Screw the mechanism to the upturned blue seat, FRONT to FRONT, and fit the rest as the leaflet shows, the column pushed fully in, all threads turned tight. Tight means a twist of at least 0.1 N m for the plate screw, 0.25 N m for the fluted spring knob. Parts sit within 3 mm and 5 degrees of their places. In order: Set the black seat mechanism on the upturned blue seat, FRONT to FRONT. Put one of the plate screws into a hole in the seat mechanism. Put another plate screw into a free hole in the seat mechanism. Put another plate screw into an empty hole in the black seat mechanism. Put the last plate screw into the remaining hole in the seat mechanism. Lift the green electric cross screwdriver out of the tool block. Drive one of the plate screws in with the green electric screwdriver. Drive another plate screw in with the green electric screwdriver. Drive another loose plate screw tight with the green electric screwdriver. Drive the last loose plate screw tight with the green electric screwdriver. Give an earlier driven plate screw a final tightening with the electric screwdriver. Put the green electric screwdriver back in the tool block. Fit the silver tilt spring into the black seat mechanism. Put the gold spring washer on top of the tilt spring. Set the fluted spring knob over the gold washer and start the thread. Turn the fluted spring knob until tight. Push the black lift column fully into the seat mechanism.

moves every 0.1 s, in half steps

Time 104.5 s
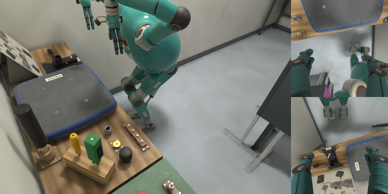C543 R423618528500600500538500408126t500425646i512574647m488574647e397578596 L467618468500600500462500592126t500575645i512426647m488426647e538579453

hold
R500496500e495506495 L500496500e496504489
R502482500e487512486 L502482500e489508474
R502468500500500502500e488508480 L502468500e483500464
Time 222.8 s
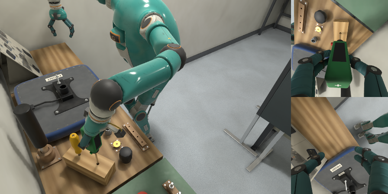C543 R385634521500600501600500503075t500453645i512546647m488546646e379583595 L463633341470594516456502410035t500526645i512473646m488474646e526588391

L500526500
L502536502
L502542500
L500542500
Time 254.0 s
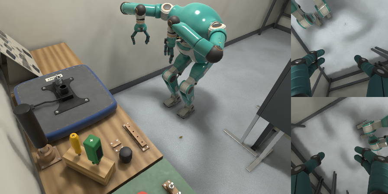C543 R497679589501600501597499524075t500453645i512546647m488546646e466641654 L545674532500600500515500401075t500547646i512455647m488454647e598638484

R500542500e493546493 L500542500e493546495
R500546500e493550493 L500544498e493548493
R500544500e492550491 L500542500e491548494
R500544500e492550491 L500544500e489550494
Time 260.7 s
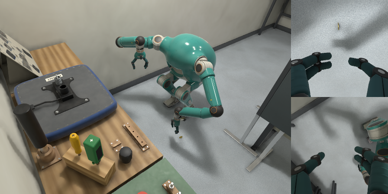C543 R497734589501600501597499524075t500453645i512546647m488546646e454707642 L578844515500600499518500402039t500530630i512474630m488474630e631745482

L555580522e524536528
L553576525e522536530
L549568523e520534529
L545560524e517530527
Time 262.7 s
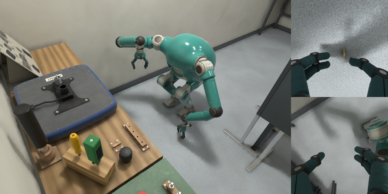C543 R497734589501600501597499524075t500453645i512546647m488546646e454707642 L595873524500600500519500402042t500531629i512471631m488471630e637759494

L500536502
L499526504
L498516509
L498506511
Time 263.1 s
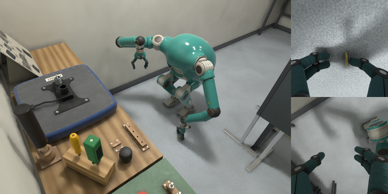C543 R497734589501600501597499524075t500453645i512546647m488546646e454707642 L595879525500600500518500402042t500531629i512471631m488471630e636763498

L498502511e496504503
L498500511e496502501
L498496511e498500500
L501490504e503496495
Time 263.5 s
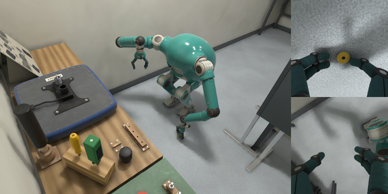C543 R497734589500600501597499524075t500453645i512546647m488546646e454707642 L595879527500600500518500402042t500531629i512471631m488471630e635764498

L501486494e504490491
L502484487e506486489
L502486487e504486489
L503492493e502492491
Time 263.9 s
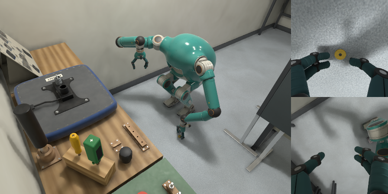C543 R497734589501600501597499524075t500453645i512546647m488546646e454707642 L595875525500600499519500402042t500531629i512471631m488471630e636761496

hold
L500500500
hold
L498502500
L500512500
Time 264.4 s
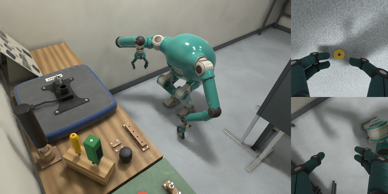C543 R497734589501600501597499524075t500453645i512546647m488546646e454707642 L595875525500600500519500402042t500531629i512471631m488471630e636761496

L500522500
L502524500
L500520500
L500516500
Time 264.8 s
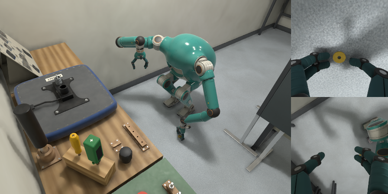C543 R497734589501600501597499524075t500453645i512546647m488546646e454707642 L595880525500600500518500402042t500531629i512471631m488471630e635764498

L500512500
L500508500
hold
L500502500
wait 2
Lt500493500i500505500m500505500
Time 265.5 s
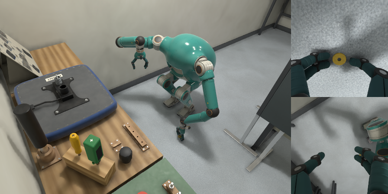C543 R497734589501600501597499524075t500453645i512546647m488546646e454707642 L595882525500600500518500402042t500531629i512471630m488471630e635765499

hold
hold
Li500505500m500505500
Lm500504500
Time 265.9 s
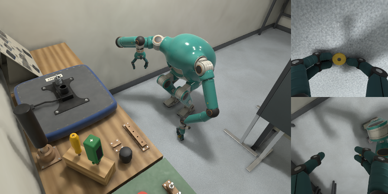C543 R497734589501600501597499524075t500453645i512546647m488546646e454707642 L595882525500600500518500402031t500524629i512476630m488476630e635765499

Lt500499500i500504500m500504500
Lt500498500i500504500m500504500
Lt500497500i500504500m500504500
Lt500496500i500504500m500504500
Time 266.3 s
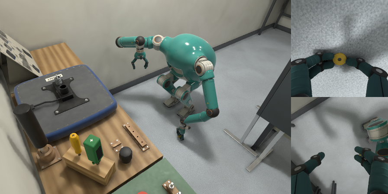C543 R497734589501600501597499524075t500453645i512546647m488546646e454707642 L595882525500600499518499402025t500522629i512481630m488481630e635765499

Lt500501500i500500501m500500501
Lt500499499i500501499m500501499
Lt500498499i500502499m500502499
Lt500497499
Lt500496499i500503499m500503499
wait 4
L500498500
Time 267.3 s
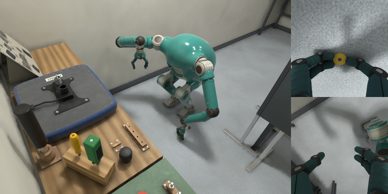C543 R497734589501600501597499524075t500453645i512546647m488546646e454707642 L595882525500600499518500402024t500522629i512481630m488481630e635765499

L500490500
L500482500
L500482500
L500482500
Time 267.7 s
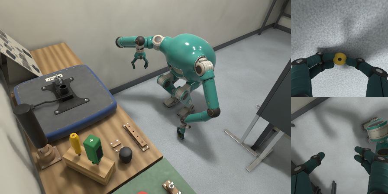C543 R497734589501600501597499524075t500453645i512546647m488546646e454707642 L595878525500600500518500402024t500522630i512481630m488481630e636763498

L500482500e502488489
L500486500e498490490
hold
hold
hold
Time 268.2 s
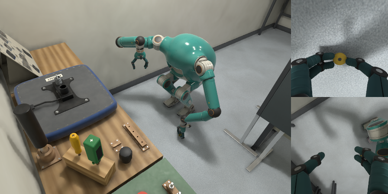C543 R497734589501600501597499524075t500453645i512546647m488546646e454707642 L595876525500600500518500402024t500522630i512481630m488481630e636761496

L488474492
L475448486
L464428482500502500500
L457416479e489458461
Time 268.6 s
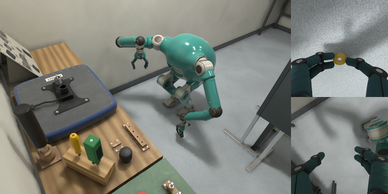C543 R497734589501600501597499524075t500453645i512546647m488546646e454707642 L590866522500600499518499402024t500522630i512481630m488481630e636756492

L451410479e482454459
L450410481500500500500e481456463
L448408485e480460469
L447408488500502500500e476462472
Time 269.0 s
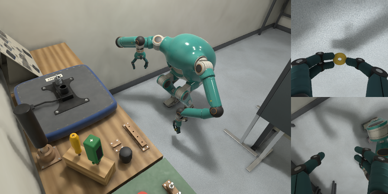C543 R497734589500600501597499524075t500453645i512546647m488546646e454707642 L579845518499600499518499402024t500522630i512481630m488481630e632747483

L447408488e473464475
L445408490e471466477
L444408492e465468478
L444410494e464470480
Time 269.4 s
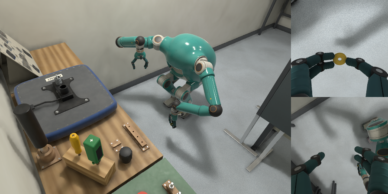C543 R497734589500600501597499524075t500453645i512546647m488546646e454707642 L567825516499600499517499401024t500522630i512481630m488481630e626739478

L446410496e461474485
L445408498500502500500e457474486
L445408502e453474486
L445408502
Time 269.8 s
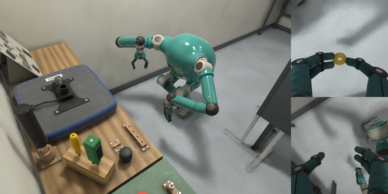C543 R497734589501600501597499524075t500453645i512546647m488546646e454707642 L555804515499600499516499401024t500522630i512481630m488481630e617733474

L448406504
L450406505
L453406509
L453406511500502500500e438466497
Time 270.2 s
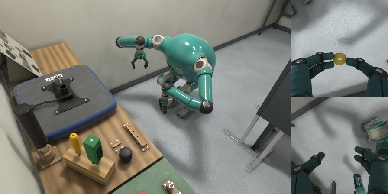C543 R497734589500600501597499524075t500453645i512546647m488546646e454707642 L544783516499600499516499401024t500522630i512481630m488481630e605727473

L456404512
L458402514
L463400517e441438501
L467402518e445416502
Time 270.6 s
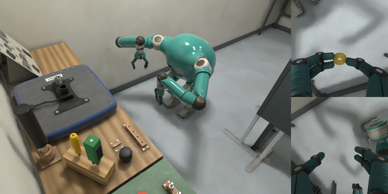C543 R497734589500600501597499524075t500453645i512546647m488546646e454707642 L535761520499600499515499401024t500522630i512481630m488481630e591717473

L473406519e456406504
L477412521502502500500e469408506
L485424517e479422508
L490440514e483446509
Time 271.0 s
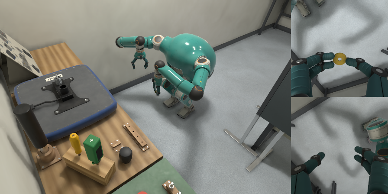C543 R497734589500600501597499524075t500453645i512546647m488546646e454707642 L530742524499600499515499401024t500522630i512481630m488481630e584697474

L495468507e491474506
L498490502
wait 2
L500500500
R500496500 L500494500
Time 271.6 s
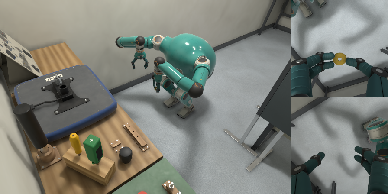C543 R497734589501600501597499524075t500453645i512546647m488546646e454707642 L529737525499600499515500401024t500522630i512481630m488481630e583694475

R500488500e502492498 L500488500e496496503
R502480500498500500500e504486499 L500482500e497492505
R502474500e504480499 L500476500e499486506
R500470500e506474499 L500468500e501478506
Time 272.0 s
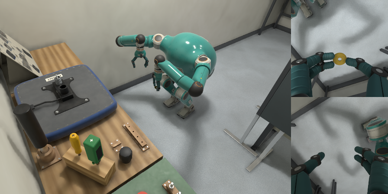C543 R498730589500600500597500524075t500453645i512546647m488546646e455704642 L529733525499600499515499401024t500522630i512481630m488481630e583692475

R500462500e506468501 L500462500498500500500e501472508
R500454502500500502500e509460502 L502454502e502464510
R500450502e509454504 L500450502e506458509
R500448500e509452504 L500448500e506456509
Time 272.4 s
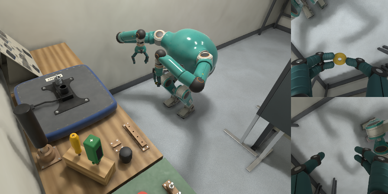C543 R498720590499600500597500524075t500453645i512546647m488546646e456695642 L529723525499600498515499401024t500522630i512481630m488481630e583684477

R500456500e509456506 L500454500e508458509
R500462500e510460510 L500460500e508460509
R500458500e510456510 L500460500e510456508
R502456500e510456508 L500458500e510456508
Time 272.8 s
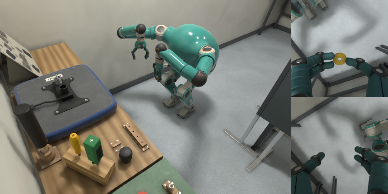C543 R498710590500600500597500524075t500453645i512546647m488546646e459685644 L529713525499600498515499401024t500522630i512481630m488481630e585674479

R500458500e510458510 L500458500e510456508
R500460500e510456510 L500458500e510456508
R500462500e510458510 L500462500e510458508
R500460500498500500500e510456510 L500460500e510456508
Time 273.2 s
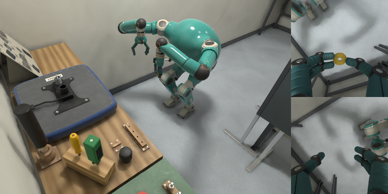C543 R498701590500600500597500524075t500453645i512546647m488546646e461675645 L529704525499600499515499401024t500522630i512481630m488481630e587665482

R500460500e510458508 L500460500e508458509
R500462500e509460506 L500462500e508460509
R500464500e509458506 L500462498e508460509
R500462500e509458506 L500462500e507460507
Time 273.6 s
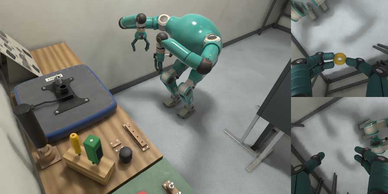C543 R498692590499600500597501524075t500453645i512546647m488546646e463666647 L529695525499600498515499401024t500522630i512481630m488481630e589655483

R500462500e509460504 L500462500e507460507
R500462500e507460505 L498464500e505460507
R500466500e507464505 L498468500e505464507
R498466500e507464505 L500466500e505464507
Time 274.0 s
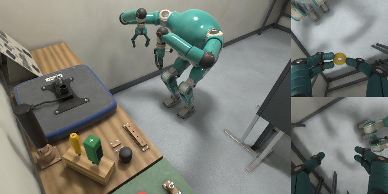C543 R498684590499600499597501524075t500453645i512546647m488546646e465658649 L529687525499600498515499401024t500522630i512481630m488481630e590647485

R498464500e507462505 L500462500e505462507
R500462500e507460503 L500462500e505462507
R500462500e507460503 L500462500e505462505
R500464500e507462503 L500462500e505462505
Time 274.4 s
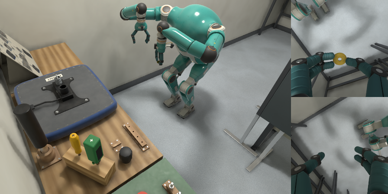C543 R497675589499600499597501524075t500453645i512546647m488546646e466649650 L529679525499600498515499401024t500522630i512481630m488481630e591638487

R500460500e506460501 L500460500e505460505
R500460498e504458501 L498460498e505460505
R500466498e504464501 L500466500e503466506
R498464500e504464501 L500464500e503466506
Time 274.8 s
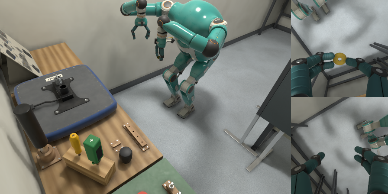C543 R497667589499600500597501524075t500453645i512546647m488546646e467640650 L529670525499600498515499401024t500522630i512481630m488481630e592630488

R500464500e504464501 L500464500e503466504
R500466500e504466501 L500466500e503466504
R500466500e504466501 L500466500e503466504
R500470500e505468503 L498470500e503468504
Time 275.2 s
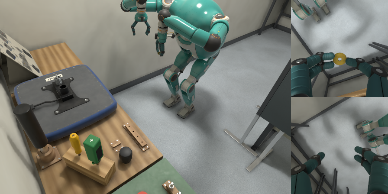C543 R497659589499600499597501524075t500453645i512546647m488546646e468633650 L529662525499600498515499401024t500522630i512481630m488481630e592622489

R500466500e505464503 L500466500e505466505
R500458500e505458503 L500458500e505458505
R500460500e505458503 L500458500e505458505
R500462500e505460503 L500462500e505460505
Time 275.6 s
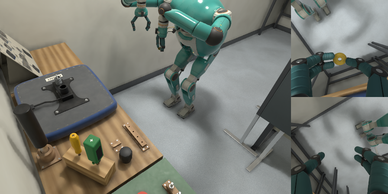C543 R497651589499600499597501524075t500453645i512546647m488546646e469624651 L529654525499600498515499401024t500522630i512481630m488481630e593613490

R500462500e507460503 L500462500e505460505
R500460500e507458505 L500460500e505458507
R500458500e507454505 L500458500e507454507
R500462500e507458505 L500462500e507456507
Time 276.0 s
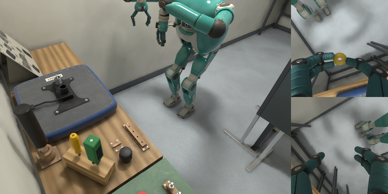C543 R497642589499600500597501524075t500453645i512546647m488546646e470614652 L529645525499600498515499401024t500522630i512481630m488481630e594604492

R500466500e509462504 L500466500e508462509
R500468500e512460508 L500470500e508460511
R500474500e512460510 L500474500e510460510
R500484500e510474508 L500484500e507472507
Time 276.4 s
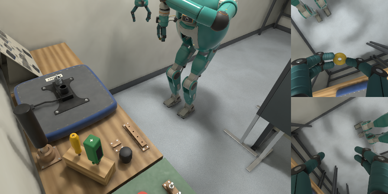C543 R497635589499600500597501524075t500453645i512546647m488546646e473606654 L529638525499600498515499401024t500522630i512481630m488481630e596595494

R500492500502500500500e505486503 L500492500e505486505
R500496500
R500498500 L500498500
L500498500
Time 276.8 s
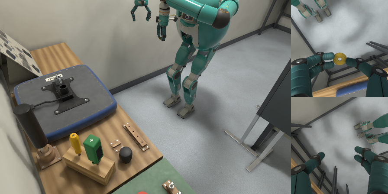C543 R497635589500600501597500524075t500453645i512546647m488546646e473604654 L529638525500600499515499401024t500522630i512481630m488481630e596593494

L500494500500500500500
hold
hold
B502500500
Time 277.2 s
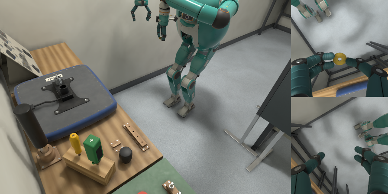C543 R497635589500600500597500524075t500453645i512546647m488546646e473604654 L529638525500600499515499401024t500522630i512481630m488481630e596593494

B508501499
B515501497
B522502495
R496500499500500498500 B530503493
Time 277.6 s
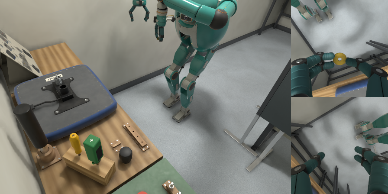C543 R493634586499600500597500523075t500453645i512546647m488546646e470604651 L524637521499600499514499401024t500522630i512481630m488481630e591593490

R498500498 L498500498 B537503492
B543504491
B549505490
B554505489
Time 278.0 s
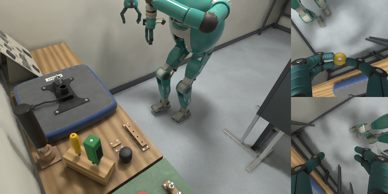C543 R479634576500600500598500521075t500453645i512546647m488546646e457604642 L508637510499600499511499401024t500522630i512481630m488481630e574593477

B559505488
B563505487
B566505486
B567505485
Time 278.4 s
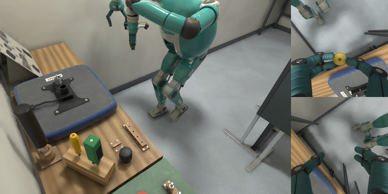C543 R458634561500600500599500517075t500453645i512546647m488546646e439604628 L484637494499600499507499400024t500522630i512481630m488481630e549593459

B568506485
B570506485
B570506486
B568505486
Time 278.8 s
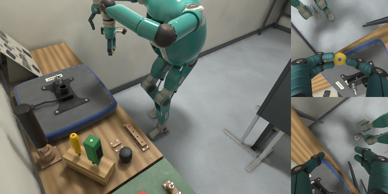C543 R433634546500600500599500512075t500453645i512546647m488546646e417604613 L456637478499600499502499400024t500522630i512481630m488481630e519593440

B565505486
B563505486
B559505487
B555505489
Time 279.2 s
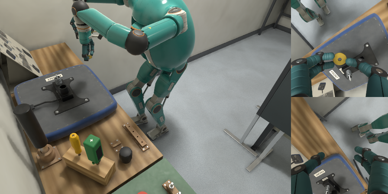C543 R410634533500600500600500508075t500453645i512546647m488546646e397604601 L430637464499600499498499400024t500522630i512481630m488481630e492593423

B550505490
B544504491
B538503492
B531503493
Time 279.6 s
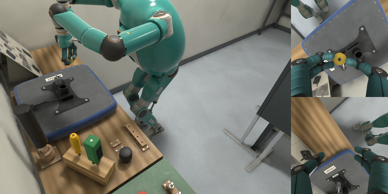C543 R393634524500600500600500505075t500453645i512546647m488546646e382604593 L412638455499600499495499400024t500522630i512481630m488481630e472593412

B524502494
B517501496
B509501498
hold
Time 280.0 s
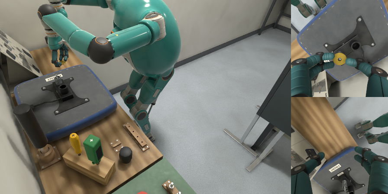C543 R386635521500600500600500504075t500453645i512546647m488546646e377604590 L404638451499600499494499400024t500522630i512481630m488481630e464593408

hold
hold
hold
hold
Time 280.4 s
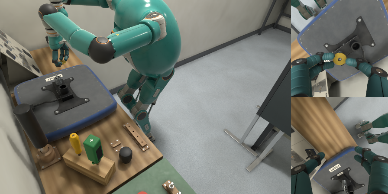C543 R387634521500600500600500504075t500453645i512546647m488546646e377604590 L404637452499600499494499400024t500522630i512481630m488481630e464593408

L480518500
L459536500498500498500
L453540499
L457534498
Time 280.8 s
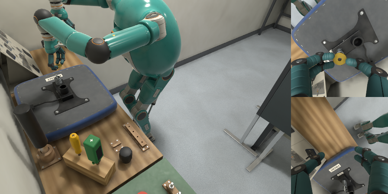C543 R387634521500600500600500504075t500453645i512546647m488546646e377604590 L397643451500600498494498400024t500522630i512481630m488481630e459596412

L465530498
L471526499
L478520500498500500500
L484514501
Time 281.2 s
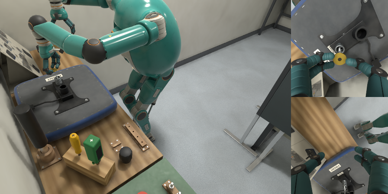C543 R387634521500600500600500504075t500453645i512546647m488546646e377604590 L391649451501600497494497400024t500522630i512481630m488481630e455599416

L492506500
hold
hold
L500500500
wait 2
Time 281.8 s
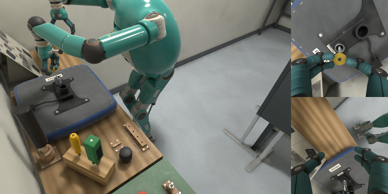C543 R387634521500600500600500504075t500453645i512546647m488546646e377604590 L390650451500600497494497400024t500522630i512481630m488481630e455599416

L502500502
hold
hold
hold
L508502499502500498500
